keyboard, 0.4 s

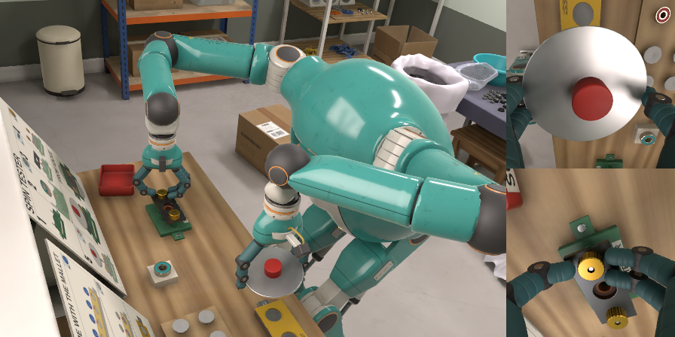R -141 755 957, 0 100 0, 99 0 15, 26, tips 0 -22 129, 12 21 131, -12 20 131. L 100 669 650, 0 100 0, -89 0 -46, 93, tips 0 58 146, 12 -54 147, -12 -51 147. Base. Camera 797, 6 56 82, 99 -10 0

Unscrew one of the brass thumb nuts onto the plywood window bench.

R> e51 x1 index 0 1 -1 L> x15
